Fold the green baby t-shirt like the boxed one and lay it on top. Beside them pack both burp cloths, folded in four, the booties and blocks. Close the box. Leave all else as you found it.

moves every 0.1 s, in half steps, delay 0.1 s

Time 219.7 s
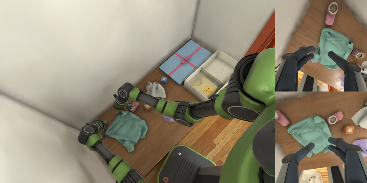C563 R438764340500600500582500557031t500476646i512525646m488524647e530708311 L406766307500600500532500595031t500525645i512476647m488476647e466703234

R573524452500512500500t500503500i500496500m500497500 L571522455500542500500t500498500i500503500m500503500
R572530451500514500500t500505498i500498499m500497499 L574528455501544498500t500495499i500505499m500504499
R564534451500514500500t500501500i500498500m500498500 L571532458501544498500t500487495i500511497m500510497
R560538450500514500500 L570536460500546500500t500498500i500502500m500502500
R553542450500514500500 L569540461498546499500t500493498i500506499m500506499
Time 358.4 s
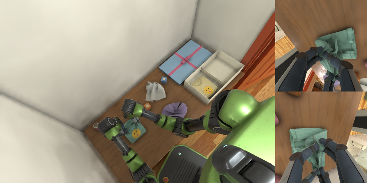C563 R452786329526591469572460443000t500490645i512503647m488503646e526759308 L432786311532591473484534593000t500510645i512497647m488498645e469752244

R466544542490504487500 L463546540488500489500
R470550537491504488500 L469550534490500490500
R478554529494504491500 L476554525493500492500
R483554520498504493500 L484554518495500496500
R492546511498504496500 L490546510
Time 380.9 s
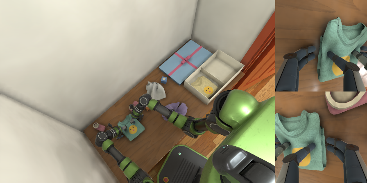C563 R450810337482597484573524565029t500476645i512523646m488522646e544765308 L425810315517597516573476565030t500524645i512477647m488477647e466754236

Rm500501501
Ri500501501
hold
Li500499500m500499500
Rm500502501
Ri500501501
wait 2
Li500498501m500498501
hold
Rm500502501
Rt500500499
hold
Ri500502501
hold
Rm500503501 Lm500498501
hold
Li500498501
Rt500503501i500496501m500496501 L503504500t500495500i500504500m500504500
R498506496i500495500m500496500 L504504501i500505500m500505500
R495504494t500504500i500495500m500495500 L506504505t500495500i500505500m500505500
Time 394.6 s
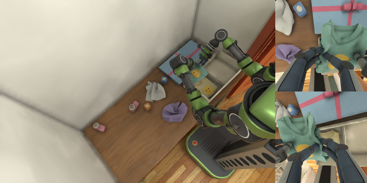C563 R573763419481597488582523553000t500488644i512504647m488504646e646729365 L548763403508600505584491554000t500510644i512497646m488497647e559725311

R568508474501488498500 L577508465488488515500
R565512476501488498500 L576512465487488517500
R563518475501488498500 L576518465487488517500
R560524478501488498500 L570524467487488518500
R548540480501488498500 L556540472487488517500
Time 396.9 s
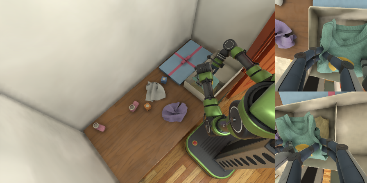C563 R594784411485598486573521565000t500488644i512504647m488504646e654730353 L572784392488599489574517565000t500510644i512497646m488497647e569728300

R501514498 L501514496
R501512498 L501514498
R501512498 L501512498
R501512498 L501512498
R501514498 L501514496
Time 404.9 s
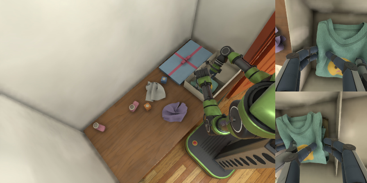C563 R594799410485598486573521565018t500480645i512515645m488515645e653730354 L573800392487599489574517565020t500520645i512483646m488483646e569728302

R504498501m500511502 L496496494i500493501m500494501
R504498501i500511502m500511502 Lm500494501
R504498501m500511503 L496496494i500493501m500494501
R506490502i500510503m500511503 L496488494m500494501
R507480503 L497476492
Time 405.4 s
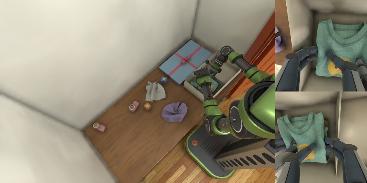C563 R594798411485598486573520565022t500480645i512519646m488519646e653730354 L573799392487599489574517565021t500520645i512482646m488482646e569728301

R509462505m500507501 L497460492i500494502m500495501
R509448505i500504501m500504501 L495446492
R507438503i500497499m500498500 L493436491m500499500
R507436503i500493498m500493499 L491434490i500499500m500503499
R504438501503500499500i500493498m500493498 L486438486503500499500i500504499m500504499
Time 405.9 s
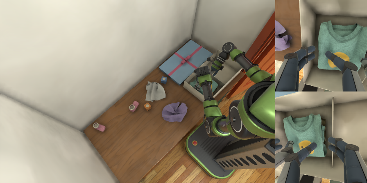C563 R596791412485598486573520565030t500480645i512526648m488527648e654730353 L572791391487599489574517565027t500520645i512476648m488476647e569729299

R501442503504500495500 L479442481504500495500i500505499
R495448502507500494500m500497499 L471446474507500492500m500502500
R492454505507500492500 L464452471508500490500
R489464506507500492500m500499500 L461460468508500490500m500501500
R488472508507500492500 L462468471507500492500
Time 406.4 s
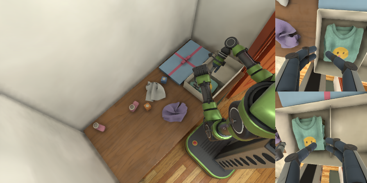C563 R596779413488599490573516566023t500480645i512520646m488519647e654730353 L568779387491599493574511566023t500520645i512480647m488480647e568729294

R490480509505500493500 L467478475505500493500
R493486506504500495500 L476484480504500495500
R497492503 L484490485
hold
hold
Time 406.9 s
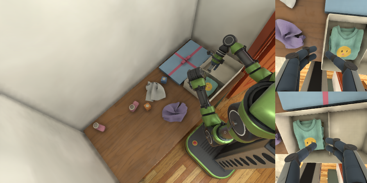C563 R594775415492599493574510566022t500480645i512520646m488519647e653730355 L561774383497600497575505566023t500520645i512480647m488481647e568730289

L501500498
hold
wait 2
R482498487500502500500t500499500m500501500 L487498484t500501500m500499500
R464496471501504498500 L469498469503500499500
R437494452503508497500 L447498448
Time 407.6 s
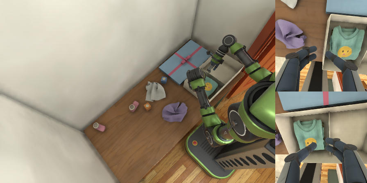C563 R592774414492599493575510566023t500479646i512520646m488519647e653730355 L560774381496600497575505566023t500520645i512480647m488480647e568730289

R420492440503510497500 L431498433503500497500
R409494431503512497500 L422498425
R405494429503512497500 L420498423503500497500
R405496429503512497500 L419500422
R405498429503512497500 L419500422501500496500
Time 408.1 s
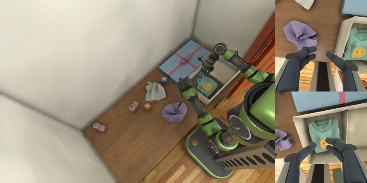C563 R573773400496600496580505560024t500479646i512520646m488520647e653730355 L543773366499600500575501566024t500521646i512480647m488480647e571730279

R407500430503512497500 L417500421
R407502430503512499500 L416500423501500498500
R407504430503512499500 L416502423
R407510428503512499500 L418506424
R407516430500512500500 L420508424
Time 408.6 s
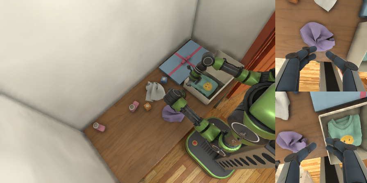C563 R554774387498600499585502553024t500479646i512520646m488520647e648730358 L526774351501600501575499566024t500521645i512480647m488480647e573730279

R409522431500512500500 L420510424
R412530432500514500500 L418514424
R414538435503514499500 L418518424
R422552440503514499500 L419522426
R432566448502514501500 L426524431
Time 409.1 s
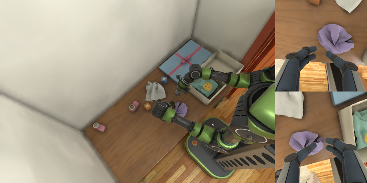C563 R534781373500600500590500544024t500479646i512520646m488520647e636728360 L508777335501600501575499567024t500521645i512480647m488480647e571730282

R452578463500512500500 L440528443
R471582476499510502500 L458528458
R486572486 L476524474
R494560493 L487516484
R499552497 L495508492
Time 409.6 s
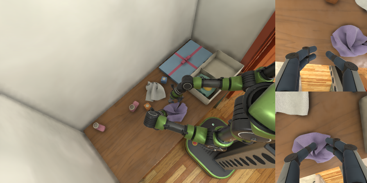C563 R525797366501600500593499538024t500479646i512520646m488520647e626726360 L497783325501600500575499566024t500521645i512480647m488480647e565730285

R502552501
R502552501
R502550501500502500500
R503534499
hold
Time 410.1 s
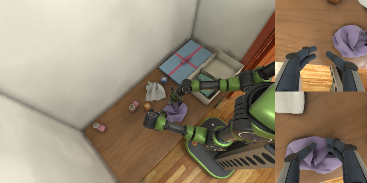C563 R525808366500600500593499537024t500479646i512520646m488520647e623725360 L496784324500600500575500566024t500521645i512480647m488480647e565730285

R503504499
hold
hold
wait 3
R504498501
L504498501
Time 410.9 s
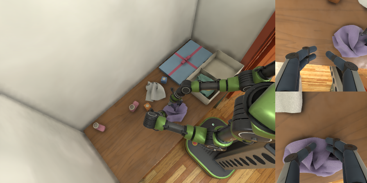C563 R525809366500600500593500537024t500479646i512520646m488520647e622725360 L496784324500600500575500566024t500521645i512480647m488480647e565730285

hold
R502498501
hold
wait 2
R503502499
R503504499
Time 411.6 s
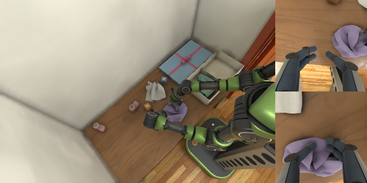C563 R525809366500600500593500537024t500479646i512520646m488520647e622725360 L496784324500600500575500566024t500521645i512480647m488480647e565730285

R503506499
R502506501
R502506501
R502508501
R502508501
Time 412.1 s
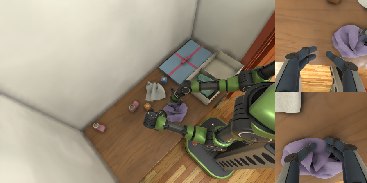C563 R525811366500600500593500537024t500479645i512520646m488520647e622725360 L496784324500600500575500566024t500521645i512480647m488480647e565730285

hold
hold
L500500500
hold
Rt500498501
hold
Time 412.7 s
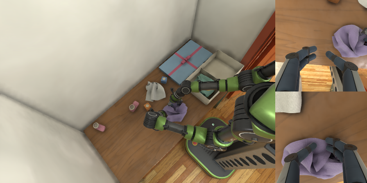C563 R525811366500600500593500537023t500480645i512520646m488520646e621724360 L496784324500600500575500566024t500521645i512480647m488480647e565730285

Rt500502501i500496500m500497501
R506506500t500504500m500496500
R508506501t500504500i500495500m500495500
Rt500505500i500495500m500495500
R510506502i500495500m500496500
R510508502t500504500i500495500m500496500
